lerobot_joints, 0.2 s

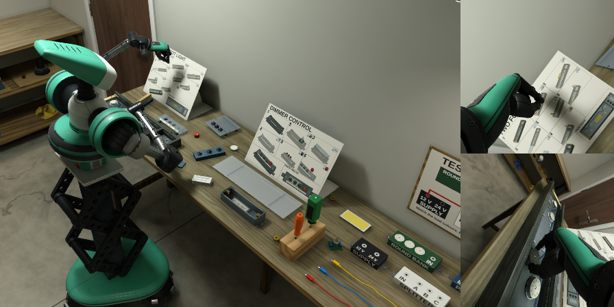R joints 46 10 -74 112 31 -71 -9, 325 175 913, 34 -1 -94, 2 100 0, 20, tips 14 23 124, 15 69 125, 7 45 63, -10 43 56, -22 42 51. L joints 60 56 -32 103 58 -68 9, 598 279 1164, 35 3 -93, -88 34 -32, 0, tips 10 -46 122, 21 -49 125, 6 -44 69, -10 -41 61, -22 -40 55. Torso joints 303. Base. Camera -557 -1527 2232, 52 58 -62, 75 -66 2
{"right_j1.pos": 46.2, "right_j2.pos": 9.9, "right_j3.pos": -73.9, "right_j4.pos": 111.6, "right_j5.pos": 30.8, "right_j6.pos": -70.8, "right_j7.pos": -8.5, "right_grip.pos": 20, "right_thumb_x.pos": 14.4, "right_thumb_y.pos": 22.6, "right_thumb_z.pos": 124.5, "right_index_x.pos": 14.9, "right_index_y.pos": 69.2, "right_index_z.pos": 125.4, "right_middle_x.pos": 6.5, "right_middle_y.pos": 45.2, "right_middle_z.pos": 62.7, "right_ring_x.pos": -9.9, "right_ring_y.pos": 42.5, "right_ring_z.pos": 56.0, "right_little_x.pos": -21.9, "right_little_y.pos": 42.2, "right_little_z.pos": 50.5, "left_j1.pos": 60.4, "left_j2.pos": 56.2, "left_j3.pos": -31.7, "left_j4.pos": 102.9, "left_j5.pos": 57.8, "left_j6.pos": -68.2, "left_j7.pos": 8.8, "left_grip.pos": 0, "left_thumb_x.pos": 10.2, "left_thumb_y.pos": -45.6, "left_thumb_z.pos": 121.8, "left_index_x.pos": 21.5, "left_index_y.pos": -49.1, "left_index_z.pos": 125.3, "left_middle_x.pos": 6.1, "left_middle_y.pos": -43.9, "left_middle_z.pos": 68.6, "left_ring_x.pos": -10.0, "left_ring_y.pos": -40.7, "left_ring_z.pos": 61.0, "left_little_x.pos": -21.5, "left_little_y.pos": -39.9, "left_little_z.pos": 55.0, "t1.pos": 303.0, "forward.pos": 0.0, "left.pos": 0.0, "turn_left.pos": 0.0}

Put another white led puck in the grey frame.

{"right_j1.pos": 46.1, "right_j2.pos": 10.1, "right_j3.pos": -74.0, "right_j4.pos": 111.6, "right_j5.pos": 30.6, "right_j6.pos": -70.6, "right_j7.pos": -8.5, "right_grip.pos": 5, "right_thumb_x.pos": 15.1, "right_thumb_y.pos": 34.8, "right_thumb_z.pos": 122.2, "right_index_x.pos": 16.5, "right_index_y.pos": 56.9, "right_index_z.pos": 122.7, "right_middle_x.pos": 6.5, "right_middle_y.pos": 44.3, "right_middle_z.pos": 63.3, "right_ring_x.pos": -10.1, "right_ring_y.pos": 42.8, "right_ring_z.pos": 56.0, "right_little_x.pos": -21.5, "right_little_y.pos": 42.2, "right_little_z.pos": 50.4, "left_j1.pos": 60.4, "left_j2.pos": 56.2, "left_j3.pos": -31.7, "left_j4.pos": 102.9, "left_j5.pos": 57.8, "left_j6.pos": -68.2, "left_j7.pos": 8.8, "left_grip.pos": 0, "left_thumb_x.pos": 11.9, "left_thumb_y.pos": -46.5, "left_thumb_z.pos": 121.6, "left_index_x.pos": 21.0, "left_index_y.pos": -47.5, "left_index_z.pos": 124.4, "left_middle_x.pos": 6.1, "left_middle_y.pos": -43.9, "left_middle_z.pos": 68.5, "left_ring_x.pos": -10.0, "left_ring_y.pos": -40.9, "left_ring_z.pos": 60.9, "left_little_x.pos": -21.2, "left_little_y.pos": -39.9, "left_little_z.pos": 54.8, "t1.pos": 303.0, "forward.pos": -0.1, "left.pos": -0.1, "turn_left.pos": 0.0}
